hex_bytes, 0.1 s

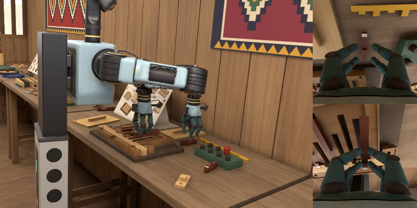R -34 424 1352, 1 100 0, 48 -1 -88, 9, tips 19 -13 129, 19 12 130, -19 13 130, -19 -13 130. L 192 448 1458, 0 100 0, 54 0 -84, 29, tips 19 23 131, 19 -23 131, -19 -22 131, -19 22 131. Base. Camera 1313, 1 22 98, 100 -6 0

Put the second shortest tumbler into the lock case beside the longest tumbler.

8007EB8178058027CEFF0800800800800800800800800800800800800800800800800800800BCB800800800800800800800800800800800800800800800
